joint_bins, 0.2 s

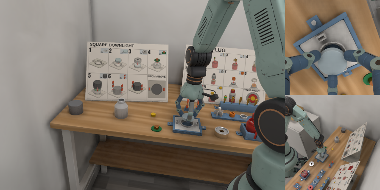R joints 33 15 128 12 29 -102, 286 -204 54, 0 0 -100, 52 85 0, 44, tips 0 -30 146, 26 15 146, -25 15 146. Torso joints 220. Base. Camera 2 517 497, 53 -73 -43, -79 -61 5

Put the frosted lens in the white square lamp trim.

127 130 128 129 126 128 51 128 128 128 128 128 128 128 128 128 128 128 128 128
